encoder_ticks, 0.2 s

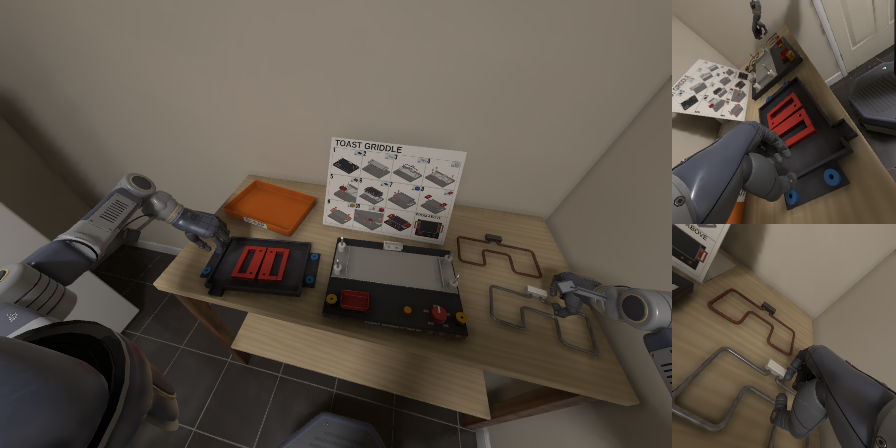R joints 84 57 -81 88 49 -58 12, 508 -453 60, 4 -1 -100, 98 -18 4, 10, tips 18 29 106, 18 65 108, 7 43 75, -10 40 66, -22 39 59. L joints 69 76 -86 47 114 -88 -105, 474 466 72, 7 0 -100, -19 98 -1, 21, tips 15 -29 124, 21 -65 126, 4 -65 126, -12 -66 122, -28 -67 109. Torso joints 623. Base. Camera 112 17 627, 69 15 -71, 21 -98 0
3002,2692,1130,3052,2602,1387,2181,10,18,29,106,18,65,108,7,43,75,-10,40,66,-22,39,59,2834,2910,1071,2587,3349,1049,859,21,15,-29,124,21,-65,126,4,-65,126,-12,-66,122,-28,-67,109,623,0,0,2048

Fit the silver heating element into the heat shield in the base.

3007,2680,1108,3036,2592,1415,2178,10,18,29,106,17,65,108,7,43,75,-10,41,65,-22,40,59,2834,2909,1071,2587,3348,1050,858,22,15,-29,124,21,-66,126,4,-66,126,-12,-66,122,-28,-67,109,625,0,0,2048
